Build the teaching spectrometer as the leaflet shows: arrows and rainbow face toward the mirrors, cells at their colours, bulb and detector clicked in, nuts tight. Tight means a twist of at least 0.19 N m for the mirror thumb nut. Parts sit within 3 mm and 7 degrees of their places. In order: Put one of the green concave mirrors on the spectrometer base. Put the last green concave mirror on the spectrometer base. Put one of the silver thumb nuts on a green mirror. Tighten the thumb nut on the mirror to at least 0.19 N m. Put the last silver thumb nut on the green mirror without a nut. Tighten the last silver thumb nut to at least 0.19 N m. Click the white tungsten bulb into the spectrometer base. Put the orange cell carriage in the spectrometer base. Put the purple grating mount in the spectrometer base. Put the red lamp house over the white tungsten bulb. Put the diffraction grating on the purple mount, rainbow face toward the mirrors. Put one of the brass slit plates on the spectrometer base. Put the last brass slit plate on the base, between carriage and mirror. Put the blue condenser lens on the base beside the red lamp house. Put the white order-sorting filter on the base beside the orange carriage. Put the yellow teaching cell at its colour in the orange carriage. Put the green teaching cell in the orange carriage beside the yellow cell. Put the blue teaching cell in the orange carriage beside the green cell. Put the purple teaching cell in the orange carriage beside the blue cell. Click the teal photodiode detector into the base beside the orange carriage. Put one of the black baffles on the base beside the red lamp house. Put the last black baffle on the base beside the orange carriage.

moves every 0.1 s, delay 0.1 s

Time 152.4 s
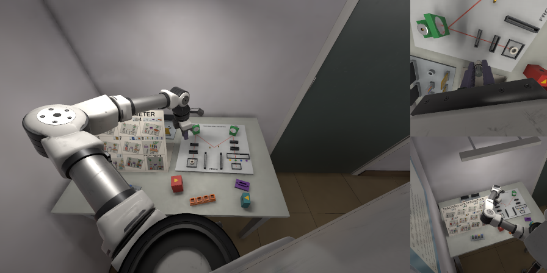C548 R475639375500600500547500412017e428555302 E480548

B450500500
B458500500
B468500500
B480500500
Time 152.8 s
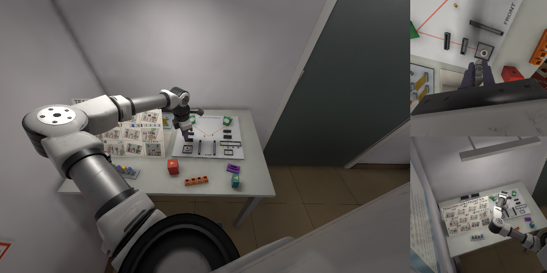C548 R475639375500600500547500412017e428555303 E480548

hold
hold
R500502501
hold
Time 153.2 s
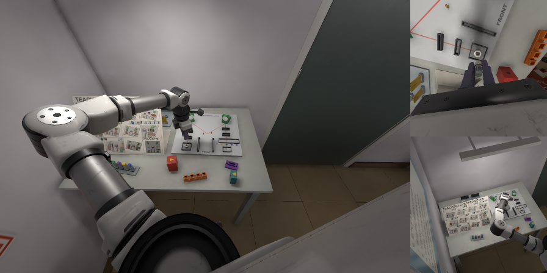C548 R475639374500600500547500412017e428555302 E480548

hold
hold
hold
R500512501
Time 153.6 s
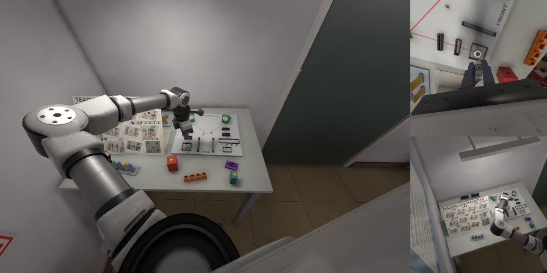C548 R475639375500600500547500412017e428555302 E480548

R501523501
R501526501
R501521502
R501513501
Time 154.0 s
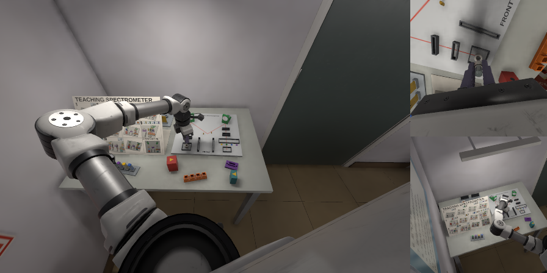C548 R475649375500600500547500412017e428561305 E480548

R500505500
R500502500
hold
hold
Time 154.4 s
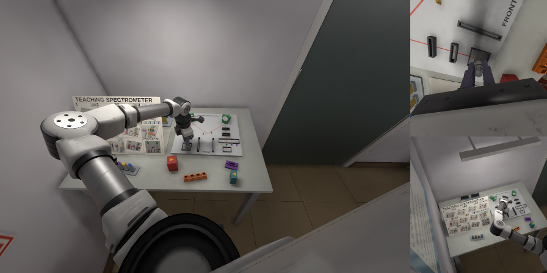C548 R476651375500600500547500412017e429562305 E480548

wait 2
R499501500
R498503500
R498505500
R499506500
R500506500
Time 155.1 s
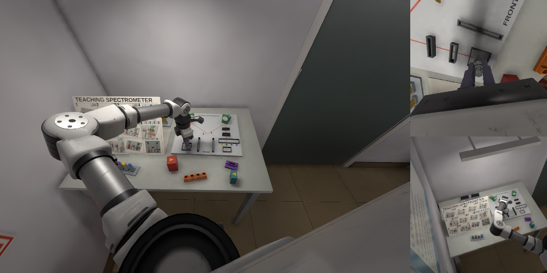C548 R475652375500600500547500412017e428563305 E480548

R500505500
R500505500
R500506500
R500506500
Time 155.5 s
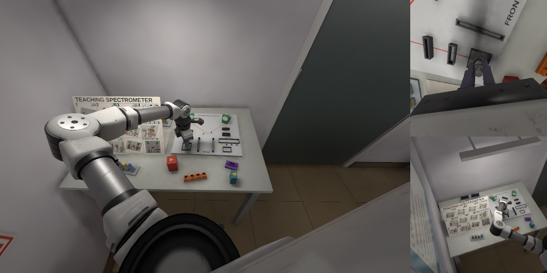C548 R475655375500600500547500412017e428564306 E480548

R500505500
R500500500
hold
hold
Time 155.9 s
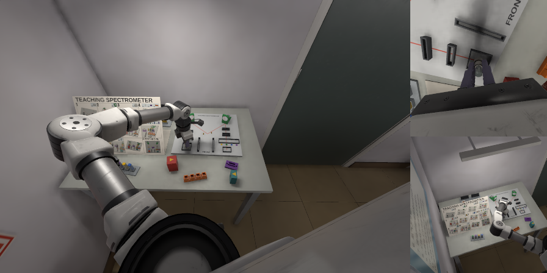C548 R475655375500600500547500412017e428564306 E480548

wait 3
R500502501
R500505500
R500507500
R500508500
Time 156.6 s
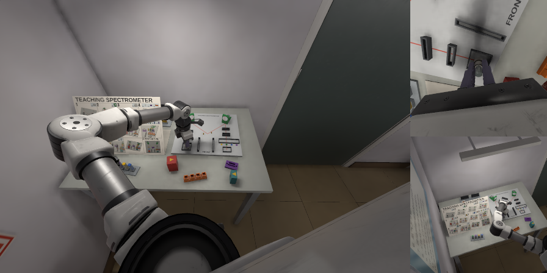C548 R475655376500600501547500412017e428564306 E480548

R500509500
hold
R500506500
R500503500
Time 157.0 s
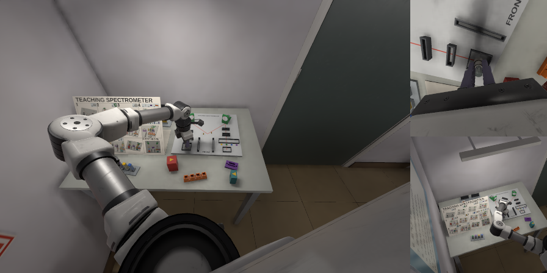C548 R475656376500600500547500412017e428565306 E480548

R500501500
R500499500
hold
R500498501
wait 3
R500500500
hold
